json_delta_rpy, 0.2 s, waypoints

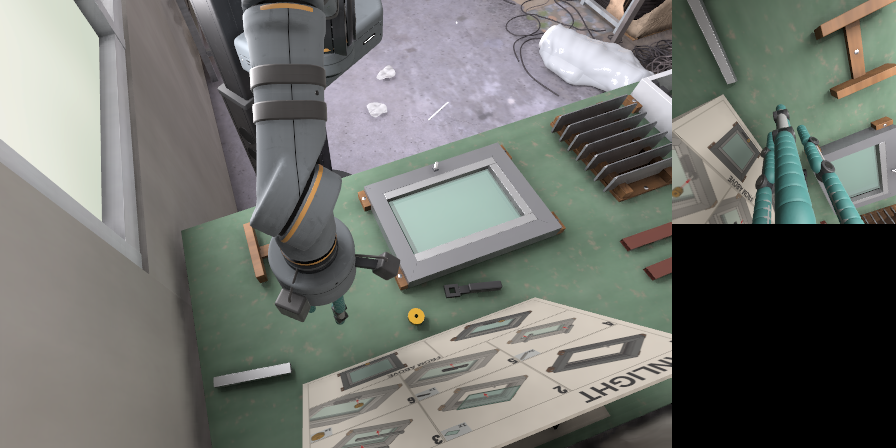R 466 -381 79, 0 0 -100, -98 20 0, 43. Base. Camera 640 -485 661, -39 33 -86, 75 66 -9

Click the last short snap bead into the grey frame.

{"arm": {"position": {"x": -11.9, "y": -52.0, "z": 0.1}, "rotation": {"roll": -0.3, "pitch": 0.0, "yaw": -10.0}}, "base": {"forward": 0.0, "left": 0.1, "turn_left": 0.0}}
